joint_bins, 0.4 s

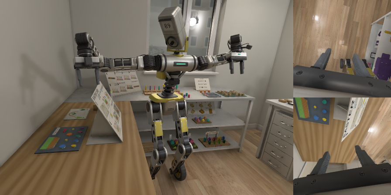R joints 115 103 -84 84 -89 105 -32, 296 -614 334, 30 7 -95, -24 97 0, 69. L joints 135 75 -99 129 -73 95 -134, 345 270 383, 34 -6 -94, -17 -98 0, 60. Torso joints 417. Base. Camera 1088 -619 495, -89 34 -29, 34 94 4

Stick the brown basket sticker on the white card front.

128 128 128 127 128 128 128 161 127 126 127 127 127 127 128 138 128 155 128 116
